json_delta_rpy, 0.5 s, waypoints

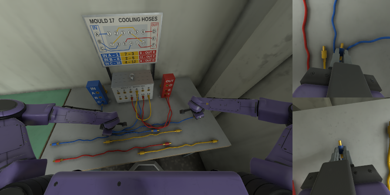R 456 -362 895, 9 -38 -92, -97 -23 0, 15. L 346 261 884, 0 39 -92, 100 0 -1, 15. Base. Head 0 52. Camera 127 1 1537, 62 0 -79, 0 -100 0

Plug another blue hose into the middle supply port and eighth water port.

{"right": {"position": {"x": -100.0, "y": -2.4, "z": 72.2}, "rotation": {"roll": -2.8, "pitch": 10.0, "yaw": 11.8}, "grip": 0.00}, "left": {"position": {"x": 4.3, "y": -11.1, "z": 75.2}, "rotation": {"roll": 0.7, "pitch": 7.8, "yaw": -7.9}, "grip": 0.00}, "base": {"forward": 0.1, "left": 0.0, "turn_left": 0.0}, "head": {"pan": 0.2, "tilt": -0.1}}
